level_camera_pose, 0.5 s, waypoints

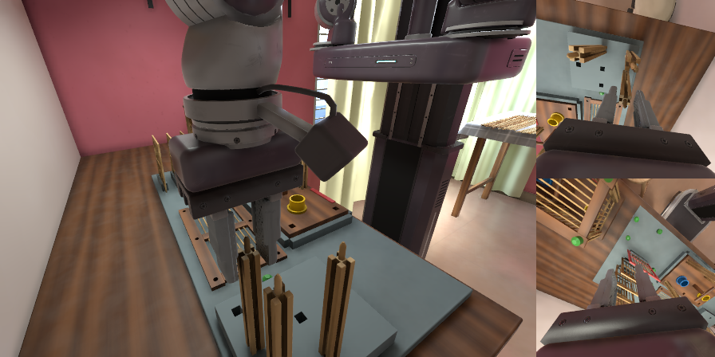R -186 90 870, 0 100 0, 97 0 -25, 34. L -25 171 186, 0 100 0, -86 0 -51, 31. Base. Camera 1137, -1 43 90, 100 3 0
R453523467500600500597500475034 L494543296500600500414500449031 B500500500

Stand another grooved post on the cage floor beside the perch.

R454523468 L494545297500600500414500449032
